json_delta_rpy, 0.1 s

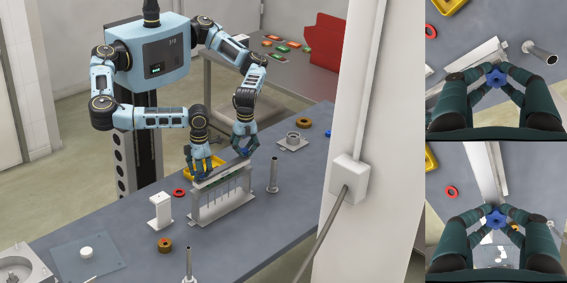R 508 -179 207, 0 0 -100, 96 -28 0, 11, tips 18 -14 131, 19 14 130, -19 14 131, -19 -14 130. L 514 36 207, 0 0 -100, 53 85 0, 10, tips 19 13 131, 19 -14 130, -19 -14 130, -19 15 130. Base. Camera 1634 -1195 1269, -61 59 -52, 69 72 0

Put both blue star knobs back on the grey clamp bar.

{"right": {"rotation": {"roll": 0.3, "pitch": 0.2, "yaw": -12.5}, "grip": 0.00}, "left": {"position": {"x": -0.6, "y": -0.7, "z": -0.3}, "rotation": {"roll": 0.0, "pitch": 0.0, "yaw": -12.5}, "grip": 0.00}}
